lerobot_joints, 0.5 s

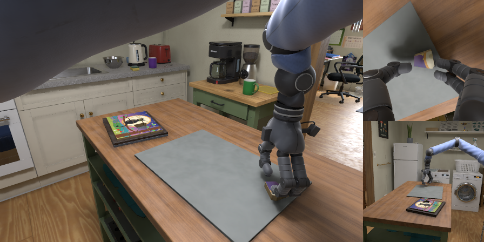R joints 128 47 -135 107 -70 19 -91, 733 -391 42, -1 -1 -100, -58 -81 2, 50, tips 0 -37 160, 15 36 161, -15 35 161. Torso joints 581. Base. Camera 259 -584 403, 60 70 -39, 76 -65 0
{"j1.pos": 128.2, "j2.pos": 47.2, "j3.pos": -134.9, "j4.pos": 107.1, "j5.pos": -69.6, "j6.pos": 19.1, "j7.pos": -91.0, "grip.pos": 33, "thumb_x.pos": 0.0, "thumb_y.pos": -36.8, "thumb_z.pos": 160.2, "index_x.pos": 15.2, "index_y.pos": 35.8, "index_z.pos": 161.1, "middle_x.pos": -15.2, "middle_y.pos": 35.3, "middle_z.pos": 161.2, "t1.pos": 581.3, "forward.pos": 0.0, "left.pos": 0.0, "turn_left.pos": 0.0}

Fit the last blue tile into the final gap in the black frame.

{"j1.pos": 127.9, "j2.pos": 47.2, "j3.pos": -134.9, "j4.pos": 107.2, "j5.pos": -69.4, "j6.pos": 18.7, "j7.pos": -90.7, "grip.pos": 33, "thumb_x.pos": 0.0, "thumb_y.pos": -37.4, "thumb_z.pos": 160.1, "index_x.pos": 15.2, "index_y.pos": 36.2, "index_z.pos": 161.0, "middle_x.pos": -15.2, "middle_y.pos": 35.9, "middle_z.pos": 161.1, "t1.pos": 581.3, "forward.pos": 0.0, "left.pos": -0.1, "turn_left.pos": 0.0}
